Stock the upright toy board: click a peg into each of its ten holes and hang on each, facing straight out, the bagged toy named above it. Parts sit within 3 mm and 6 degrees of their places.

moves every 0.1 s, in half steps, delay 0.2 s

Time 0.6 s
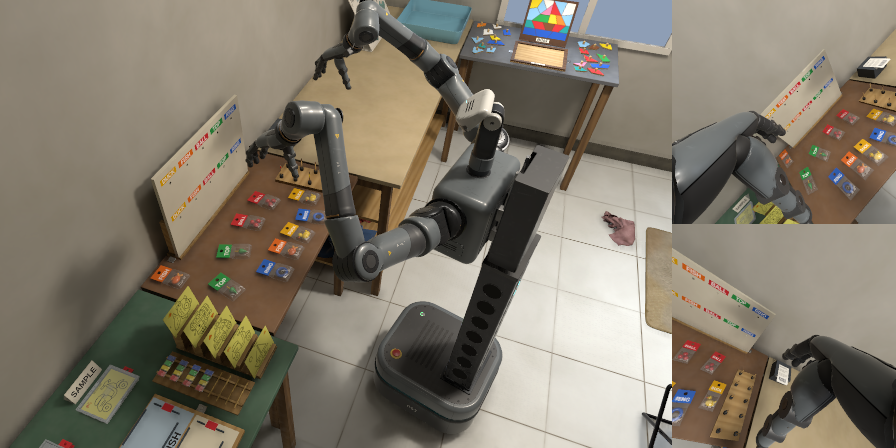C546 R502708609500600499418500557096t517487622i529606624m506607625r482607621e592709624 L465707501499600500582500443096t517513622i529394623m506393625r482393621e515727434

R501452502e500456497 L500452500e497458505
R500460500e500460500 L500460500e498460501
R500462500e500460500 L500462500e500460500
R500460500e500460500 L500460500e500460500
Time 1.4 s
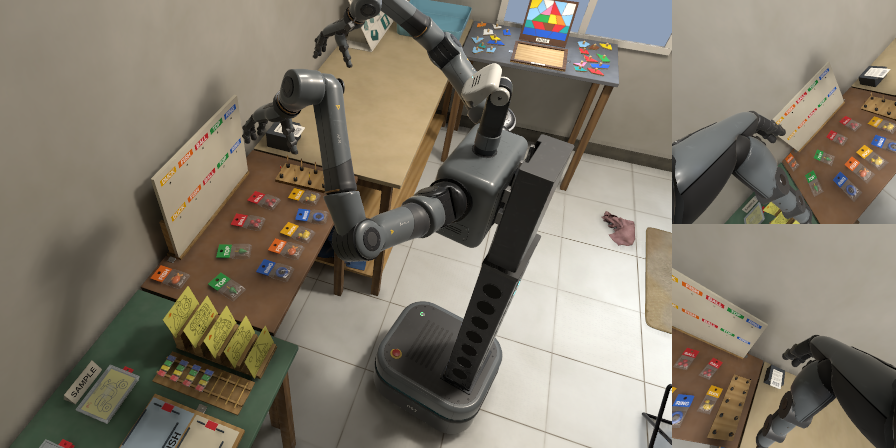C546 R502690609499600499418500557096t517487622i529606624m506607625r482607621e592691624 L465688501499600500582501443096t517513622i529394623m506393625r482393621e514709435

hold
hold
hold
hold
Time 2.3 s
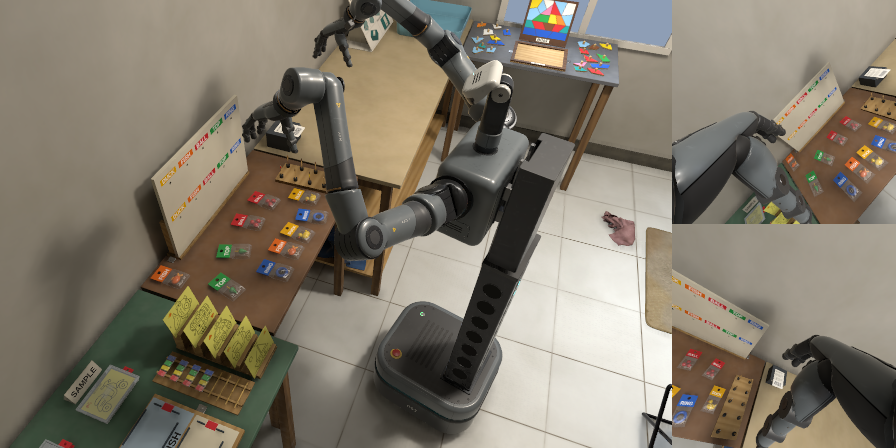C546 R502690608499600496418502557096t517487622i529606624m506607625r482607621e591690624 L465688501499600500582501443096t517513622i529394623m506393625r482393621e515707434

R493512441464496500500
R496512431456496497500
R499508426448498496500
R503500421440498492500
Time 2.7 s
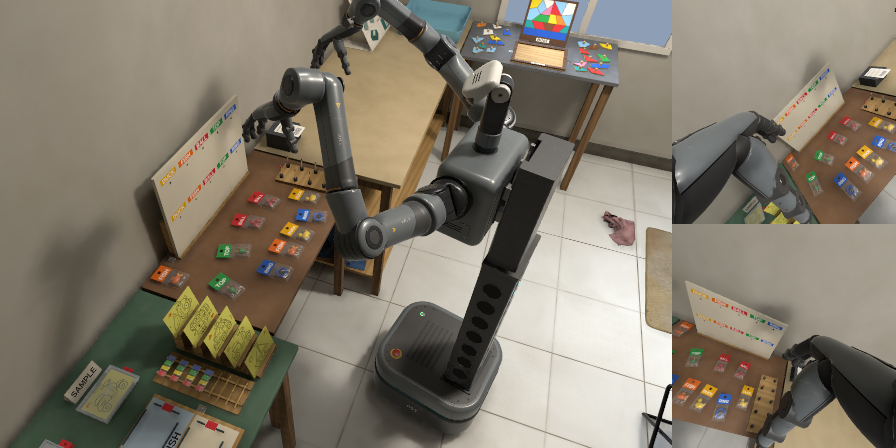C546 R500692599499598479416511554096t517487622i529606623m506607625r482607621e589694624 L465688501499600500582500443096t517513622i529394623m506393625r482393621e515707434

R509492418433496487500
R515482423428496481500
R522468431423498478500
R526454443416496470500
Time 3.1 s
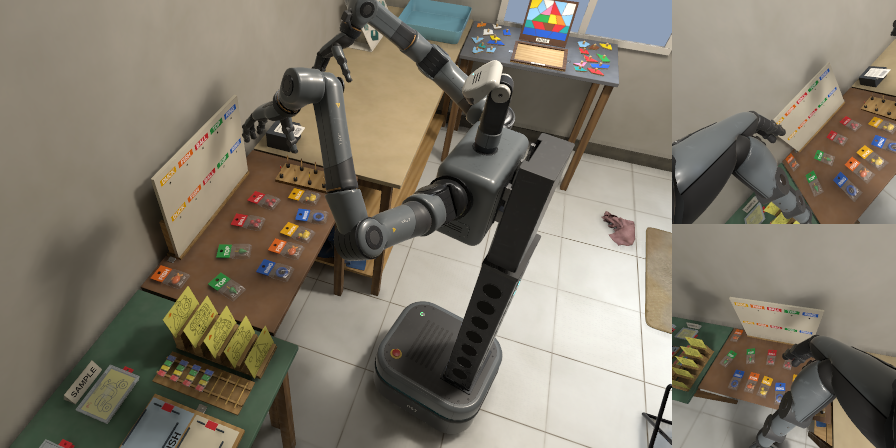C546 R501692578506577436417539540096t517487622i529606623m506607625r482607621e583702624 L465688501499600500582500443096t517513622i529394623m506393625r482393621e515707434

R531442462411494464500
R531432488408492456500
R534426519404486449500
R532424556401478444500
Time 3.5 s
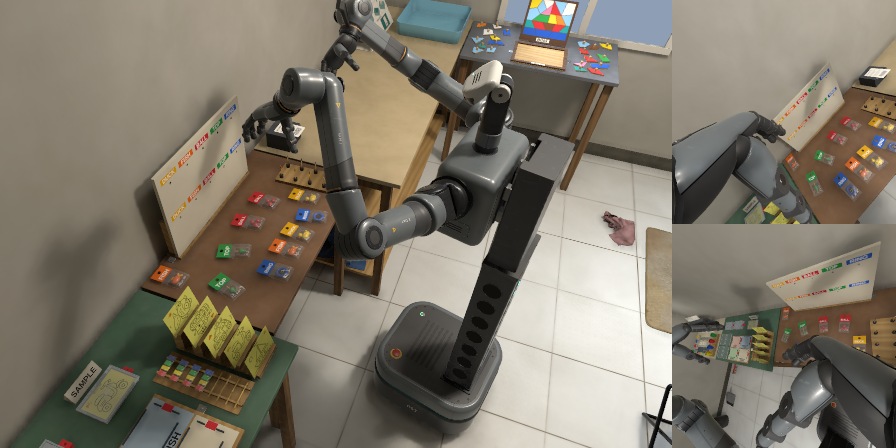C546 R507681564519523404429570503096t517487622i529606623m506607625r482607621e578715624 L465688501499600500582501443096t517513622i529394623m506393625r482393621e515707434

R528430595400472440500
R524446632398464438500
R522472670397454439500
R518508704398444446500e498594463
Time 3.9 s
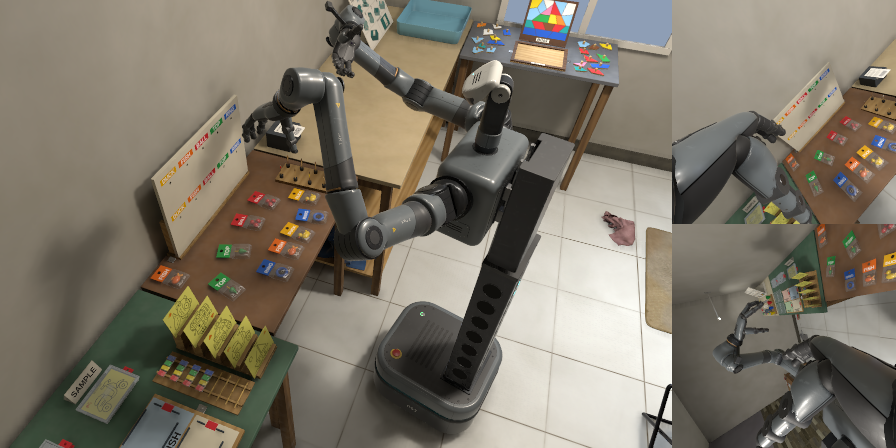C546 R514662576525445420465572440096t517487622i529606623m506607625r482607621e575732621 L465688501499600500582501443096t517513622i529394623m506393625r482393621e515707434

R525552732396438463500
R547602750391446496500
R599634749389480538500
R657622710400526570500
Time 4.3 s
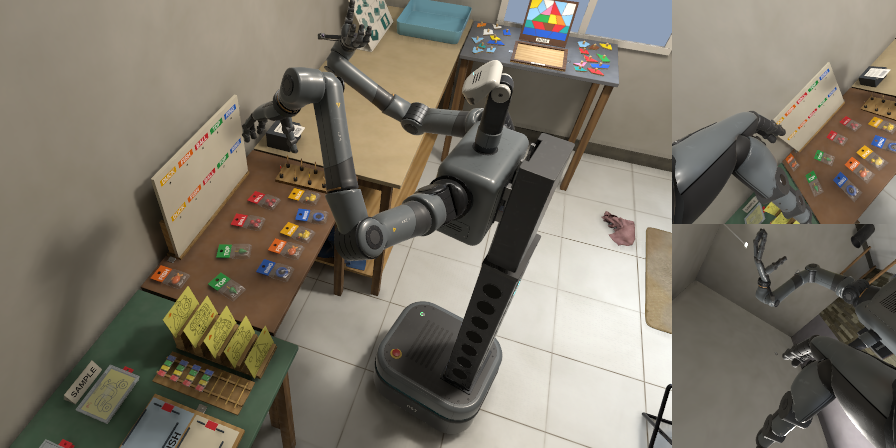C546 R519661621512401491517511402096t517487622i529606623m506607625r482607621e576752614 L465688501499600500582500443096t517513622i529394623m506393625r482393621e515707434

R703584655417556582500
R730562615430564582500
R743570600431562584500e503496507
R754600601422556588500e509494521
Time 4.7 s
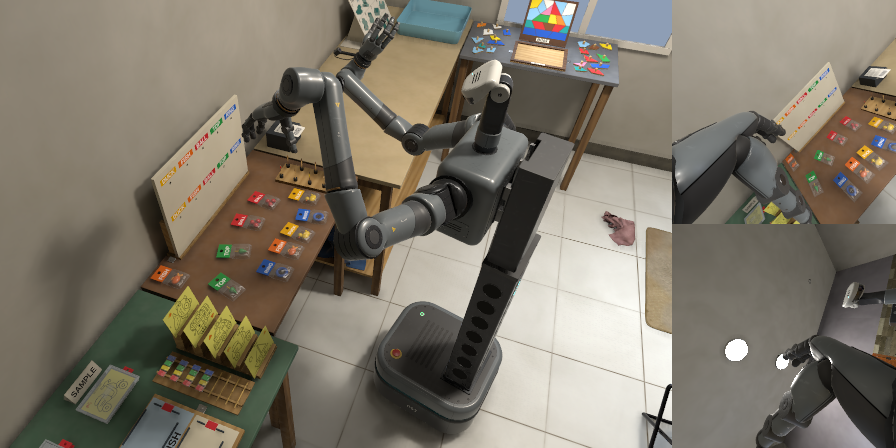C546 R551687669554432550521453414096t517487622i529606623m506607625r482607621e577765605 L465688501499600500582500443096t517513622i529394623m506393625r482393621e515707434

R752624595416544591500e514494527
R728634575421526590500e517494530
R700632554431514587500e520492531
R670624532442502581500e521494529
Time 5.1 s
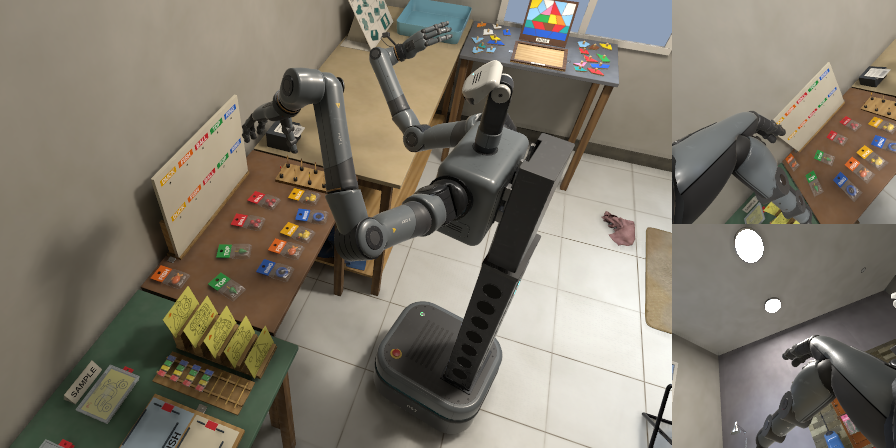C546 R606710690593507537529426440096t517487622i529606623m506607625r482607621e579765609 L465688501499600500582500443096t517513622i529394623m506393625r482393621e515707434

R646614516455494578500e523496528
R627604505465490572500e523496528
R613592496474486567500e523496525
R601576491484482559500e522494524
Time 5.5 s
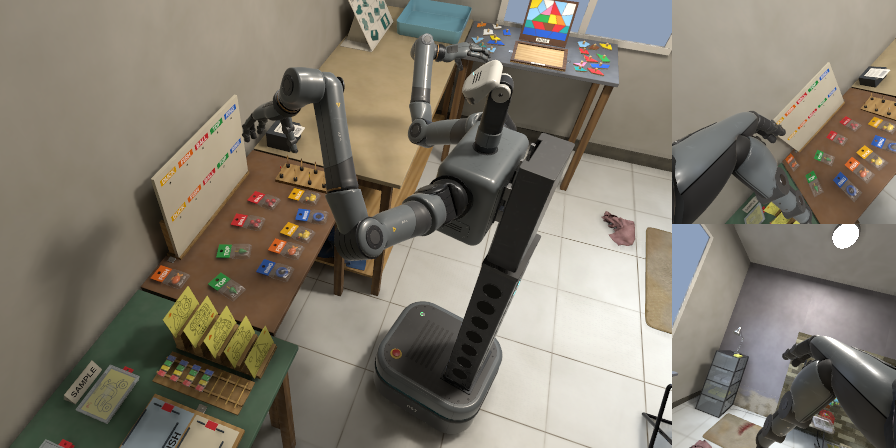C546 R643741698569571516572437470096t517487622i529606623m506607625r482607621e585764615 L465688501499600500582500443096t517513622i529394623m506393625r482393621e515707434

R590560487493480552500e520494522
R582546480501480546500e521496519
R575534475507480538500e519498518
R571524473511482530500e521498516
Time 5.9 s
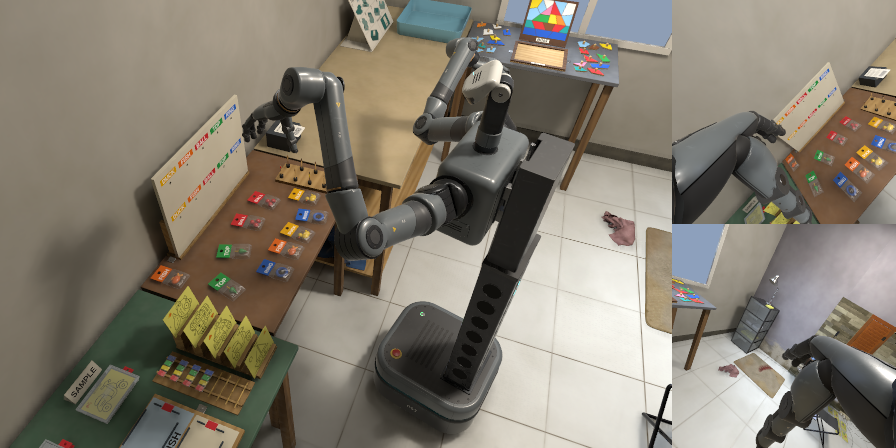C546 R664760696530595511595472487096t517487622i529606623m506607625r482607621e589763620 L465688501499600500582500443096t517513622i529394623m506393625r482393621e515707434

R565516473513484523500
R563508470515488516500
R556504468514490511500
R550500467513490507500 L500500500
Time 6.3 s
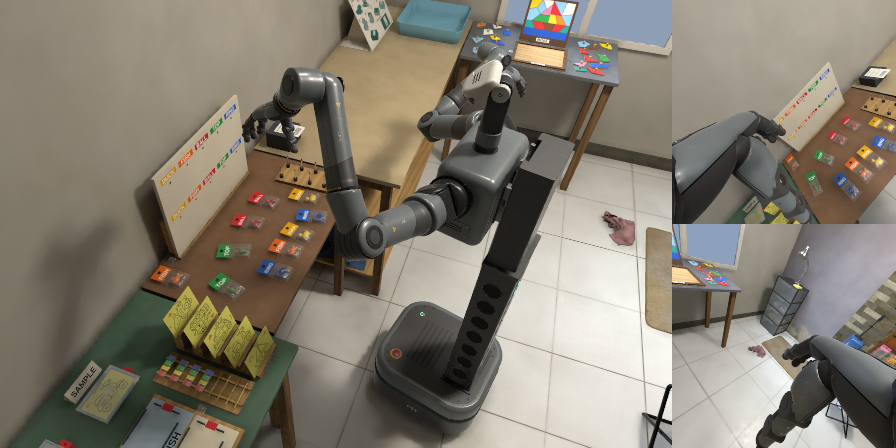C546 R678766691504598520600496500096t517487622i529606623m506607625r482607621e594763624 L465688501499600500582500443096t517513622i529394623m506393625r482393621e515707433

R543498468514492504500
R539496469514494501500e508498507
R534496472510496500500e505496506
R527496476509498498500e507498505
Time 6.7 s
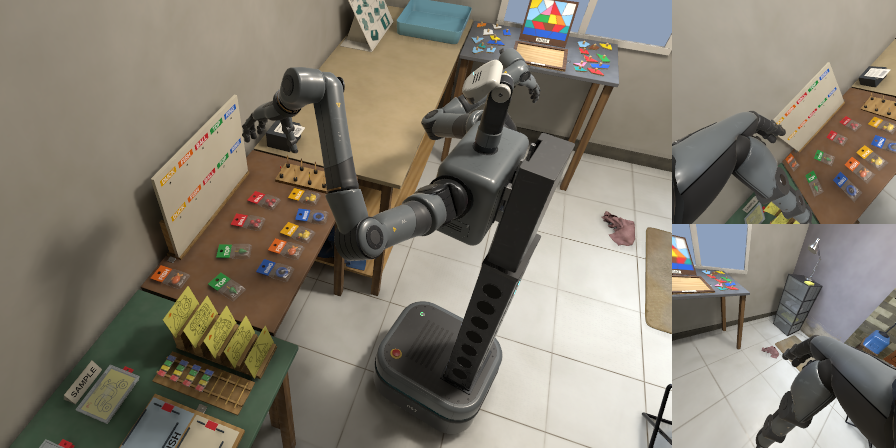C546 R689766684496595531600502507096t517487622i529606623m506607625r482607621e597763626 L465688501499600500582500443096t517513622i529394623m506393625r482393621e515707433

R522496480507500499500e505500503
R516496485504500499500e504500502
R511498488e504500502
R505500496502498499500
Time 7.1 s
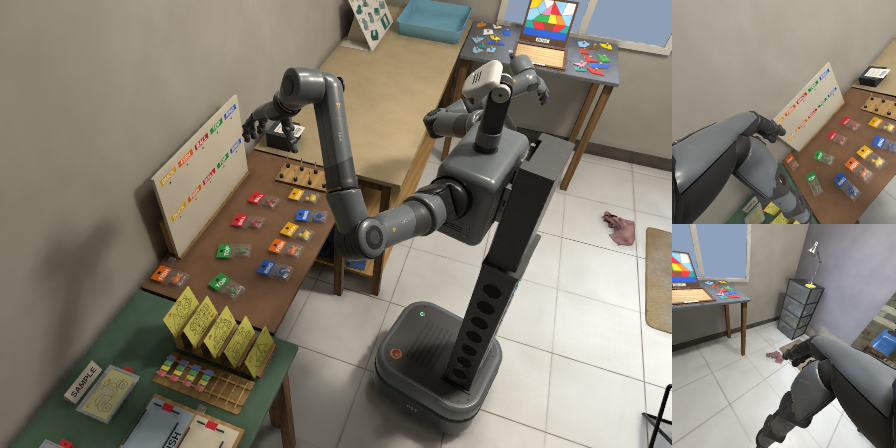C546 R695765679496593538600501509096t517487622i529606623m506607625r482607621e599762627 L465688501499600500582500443096t517513622i529394623m506393625r482393621e515707434

R502500499
hold
hold
hold
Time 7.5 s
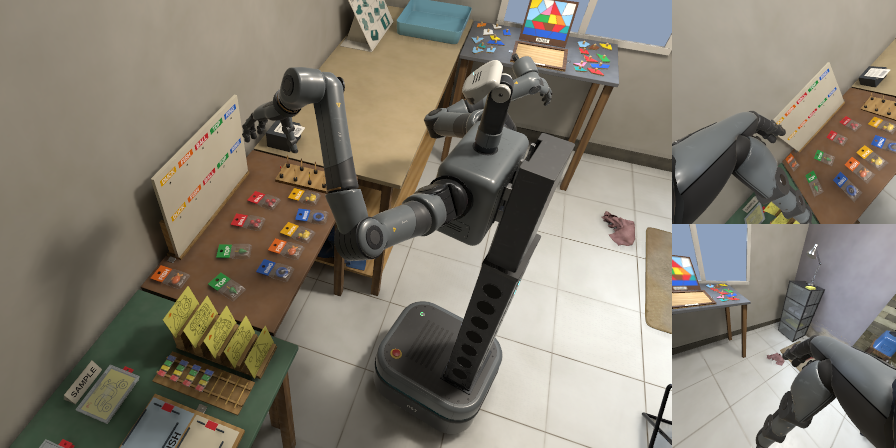C546 R697765678496592539599500510096t517487622i529606623m506607625r482607621e599762627 L465688501499600500582500443096t517513622i529394623m506393625r482393621e515707434

B500500503
B500500509
B500500518
B500500525
R497498500 L499500496 B500500532
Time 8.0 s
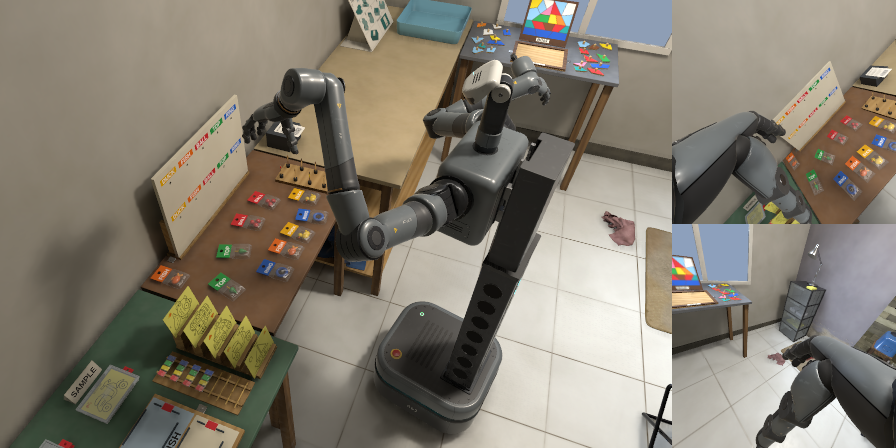C546 R695765679496592539599500512096t517487622i529606623m506607625r482607621e598762627 L465688499499600500583500444096t517513622i529394623m506393625r482393621e516707433

B500500537
R497500500 B500500543
L502500499 B500500548
B500500553
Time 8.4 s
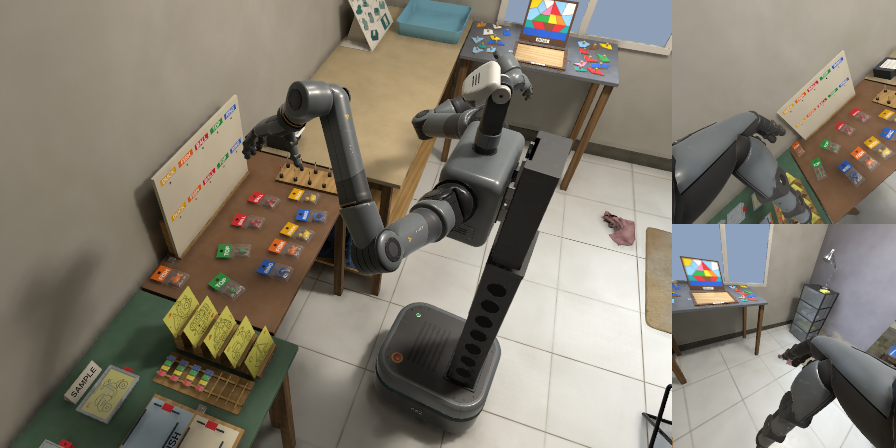C546 R677765686492592538598500522096t517487622i529606623m506607625r482607621e588762625 L467688483499600500588500453096t517513622i529394623m506393625r482393621e524707424

B500500558
R500500500 B500500563
B500500569
B500500573
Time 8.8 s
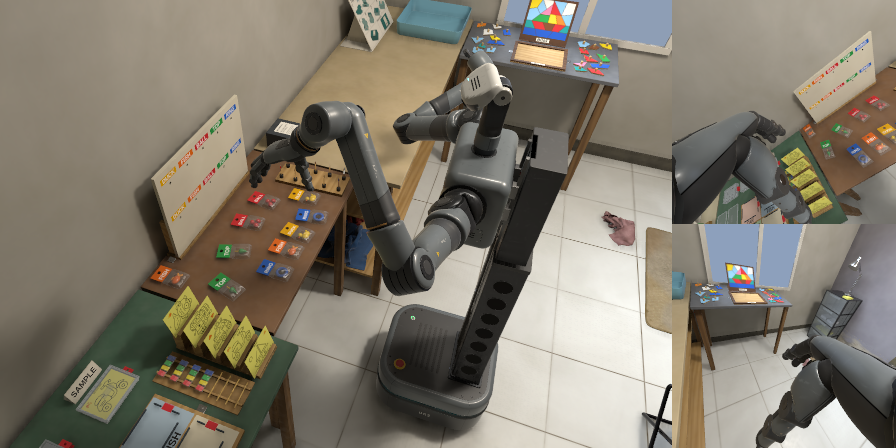C546 R648765694486592536593500537096t517487622i529606623m506607625r482607621e571762619 L475688459499600500595500468096t517513622i529394623m506393625r482393621e539707410

R499498498 L500500497 B500500576
B500500579
B500500581
R500500500 B500500582
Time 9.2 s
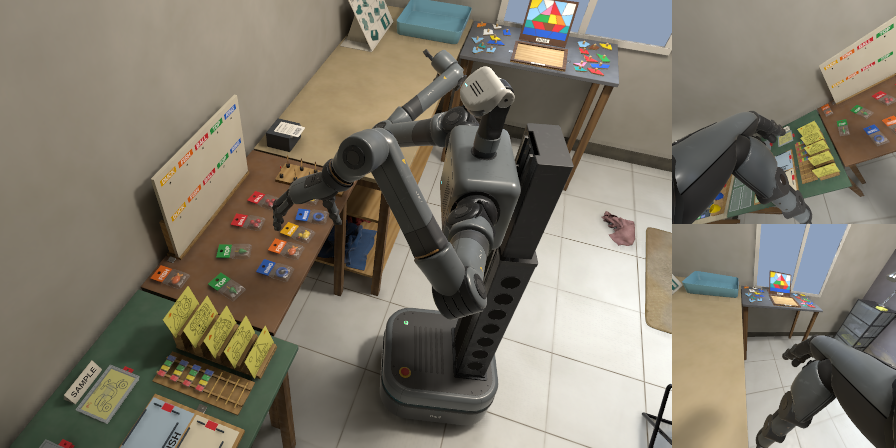C546 R606765697478592532582500557096t517487622i529606623m506607625r482607621e549762607 L490688429500600500599500490096t517513622i529394623m506393625r482393621e564707396

B500500584
B500500585
B500500585
B500500584
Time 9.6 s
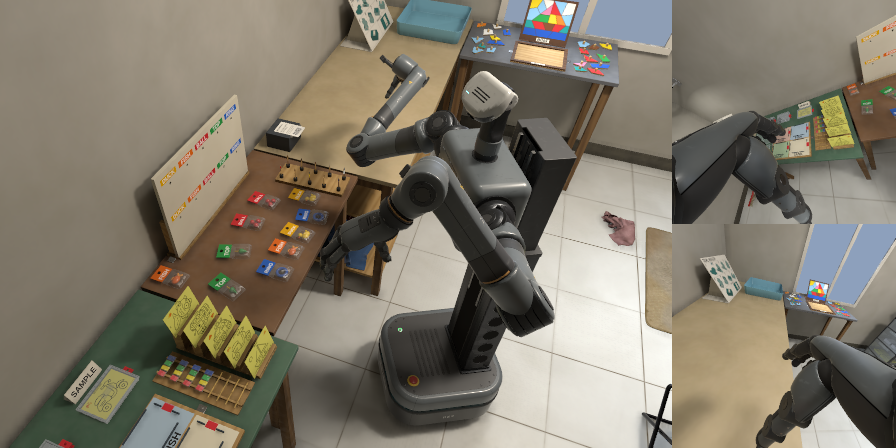C546 R561765688471592525565500576096t517487622i529606623m506607625r482607621e528762587 L515688401500600500599500515096t517513622i529394623m506393625r482393621e594707387

B500500583
B500500583
B500500581
B500500578
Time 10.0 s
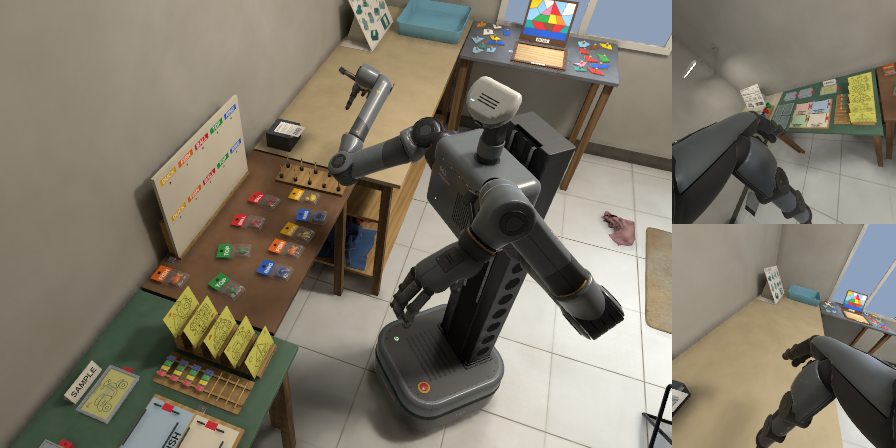C546 R524765672466592518547500588096t517487622i529606623m506607625r482607621e512762563 L543688381500600500593500536096t517513622i529394623m506393625r482393621e627707386

B500500573
R501500502 B500500570
B500500566
B500500562
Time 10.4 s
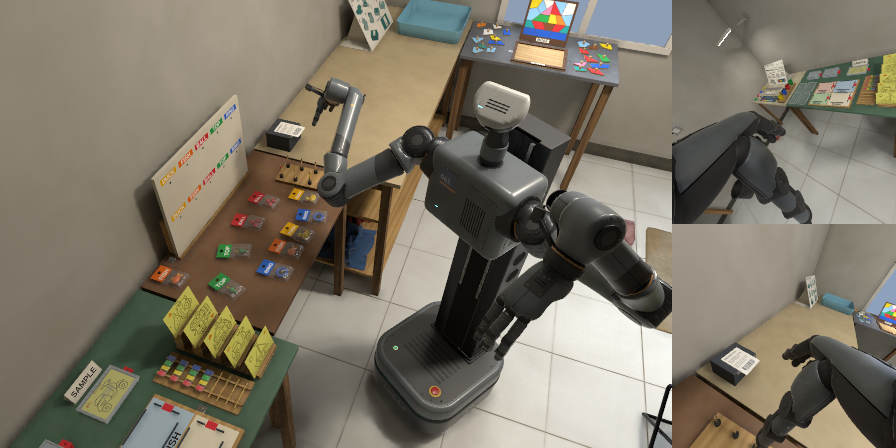C546 R486765643462592509522500597096t517487622i529606623m506607625r482607621e504763537 L580688367500600499581500559096t517513622i529394623m506393625r482393621e657707392

B500500556
R501500502 B500500550
L498500501 B500500545
B500500539
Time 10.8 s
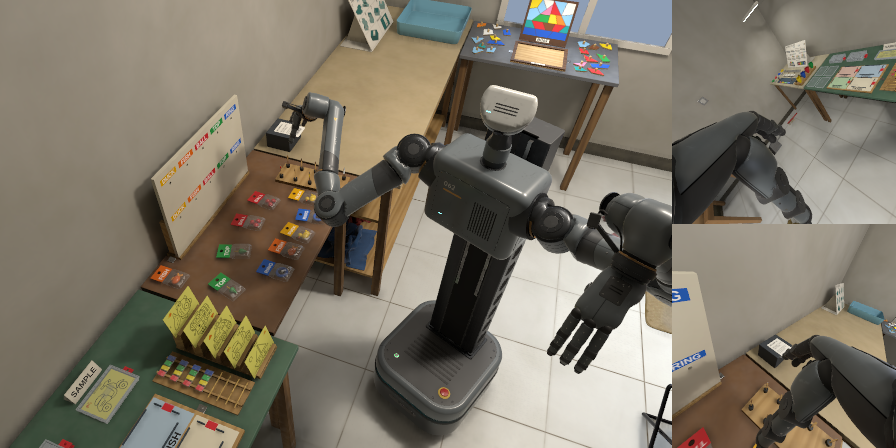C546 R465765617461592502504500600096t517487622i529606623m506607625r482607621e501763516 L607688363500600499569501573096t517513622i529394623m506393625r482393621e679707402

B500500533
R501500502 L498498501 B500500526
B500500519
L498500501 B500500512
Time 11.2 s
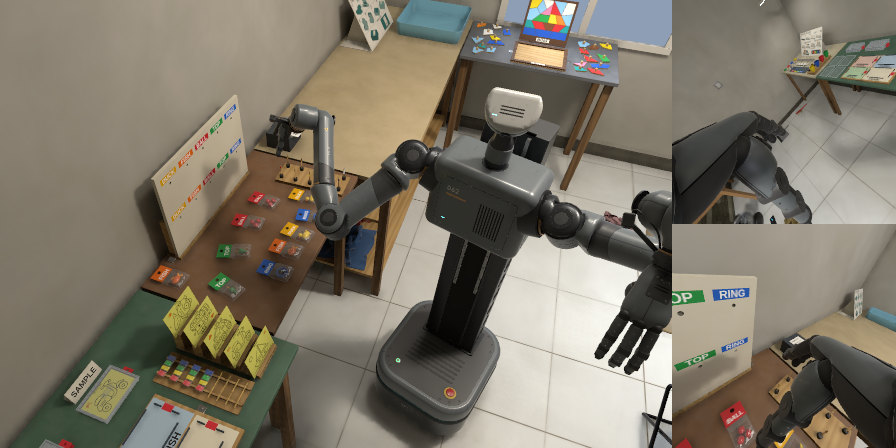C546 R454765599461592497493500600096t517487622i529606623m506607625r482607621e502763502 L624688363500600499560501580096t517513622i529394623m506393625r482393621e692707410

R500502503 L497500500 B500500506
B504500502
B513500500
B525500499
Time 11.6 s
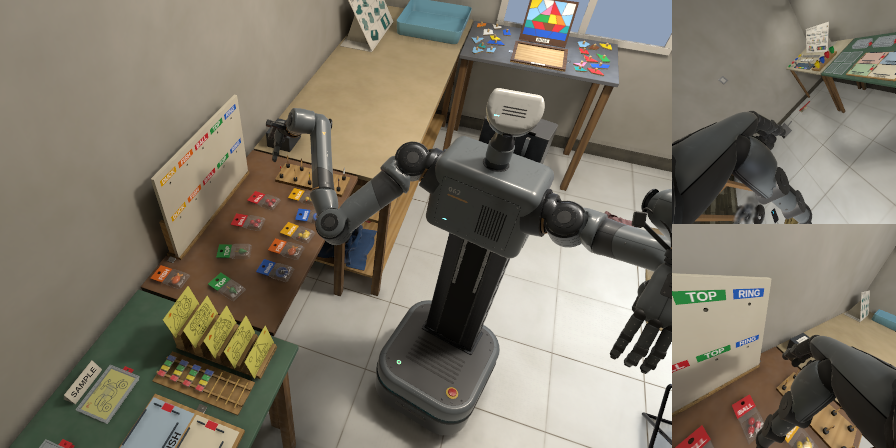C546 R452765594461592496490500599096t517487622i529606623m506607625r482607621e502763497 L629688363500600499557501582096t517513622i529394623m506393625r482393621e696707413

B536500499
B546500499
L495504494 B554500500
B560500500
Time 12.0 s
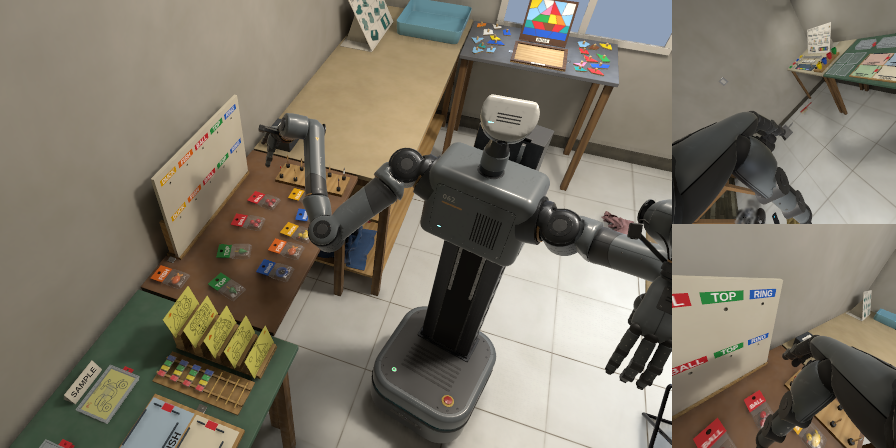C546 R445765585461592496490500599096t517487622i529606623m506607625r482607621e497763489 L622688353500600499557501582096t517513622i529394623m506393625r482393621e691707405

B564500500
B565500499
B563500500
B560500500
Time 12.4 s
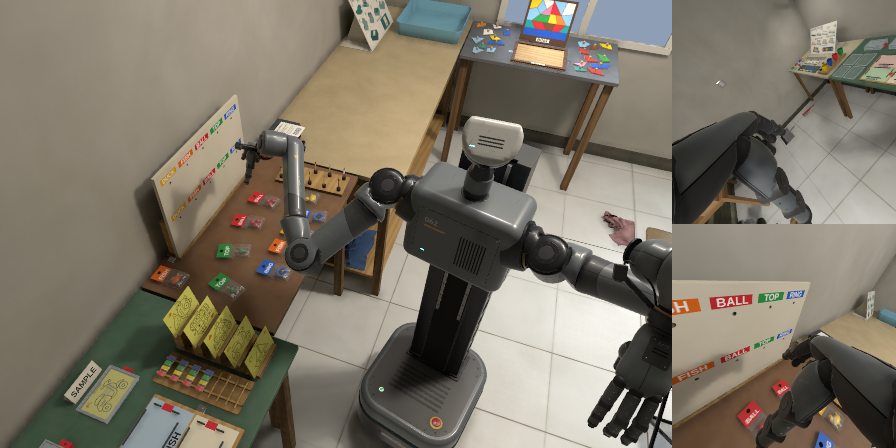C546 R430765563461592496490500599096t517487622i529606623m506607625r482607621e482763468 L606688331500600499557501582096t517513622i529394623m506393625r482393621e676707384

B555500500
B547500500
B538500500
B528500500
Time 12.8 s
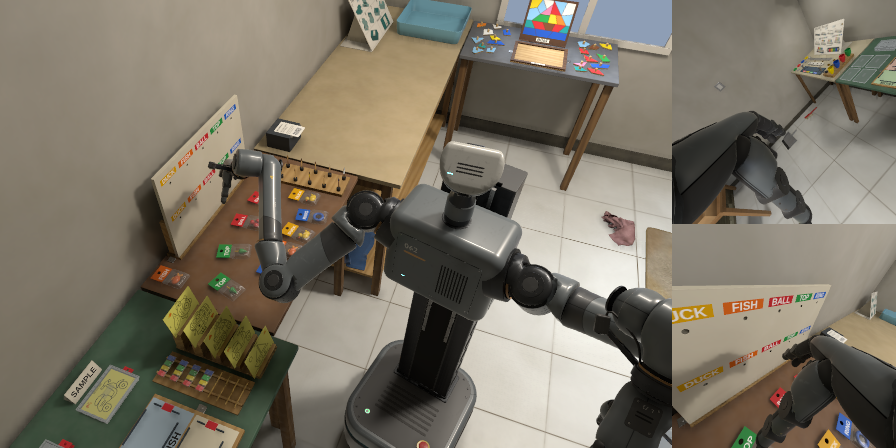C546 R415765541461592496490500599096t517487622i529606623m506607625r482607621e467763446 L591689310500600500557500582096t517513622i529394623m506393625r482393621e661707362

B516500500
B505500498
B500500492
B499500481
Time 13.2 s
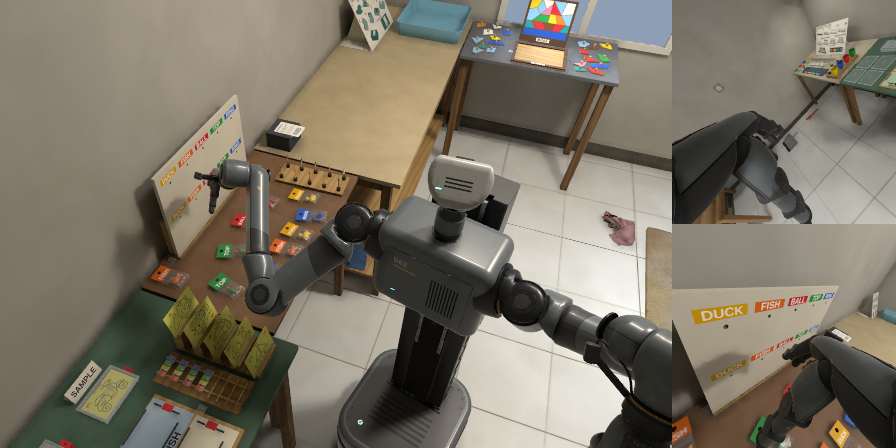C546 R409765532462592497490499599096t517487622i529606623m506607625r482607621e460763436 L585689301500600500557500582096t517513622i529394623m506393625r482393621e653707352

R500500503 L498500501 B500500468
R497500500 L492502496 B500500457
R497502500500502500500 B500500448
R500502503 B500500441
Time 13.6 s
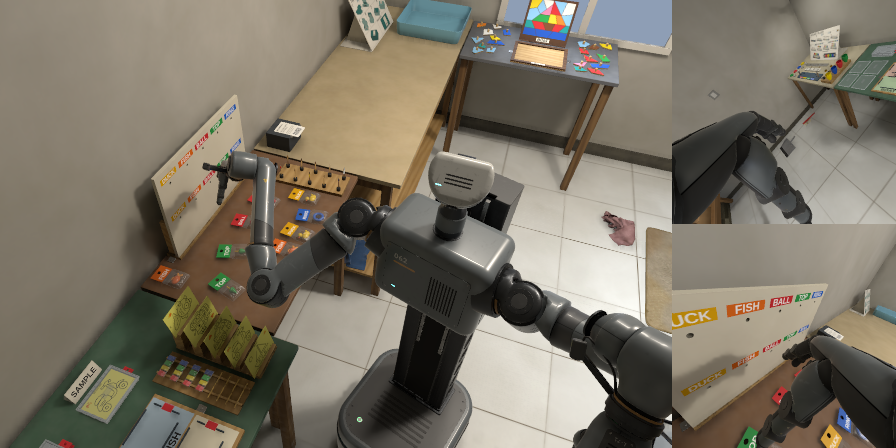C546 R415765544461592499496500600096t517487622i529606623m506607625r482607621e459763442 L576688301500600499563501578096t517513622i529394623m506393625r482393621e649707348

R504500505 L501498504 B500500435
B500500429
B500500425
R498500501 B500500422
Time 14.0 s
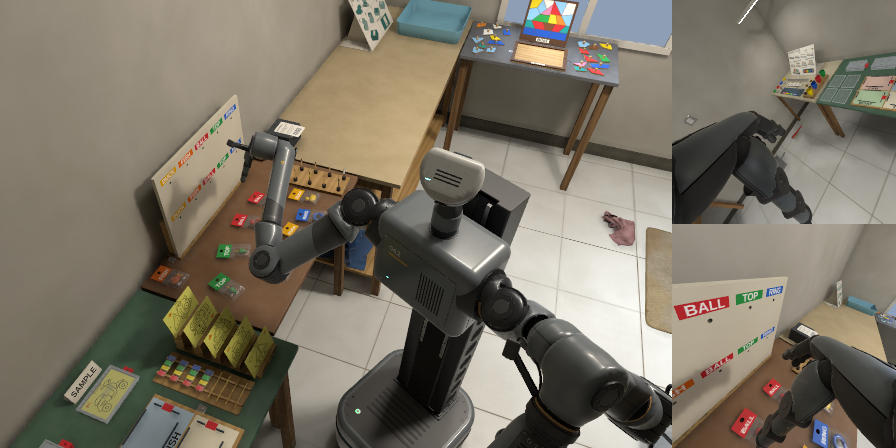C546 R435765572461592506516500599096t517487622i529606623m506607625r482607621e459763462 L548688303500600499576501565096t517513622i529394623m506393625r482393621e629707336

B500500420
B500500421
B500500423
B500500428
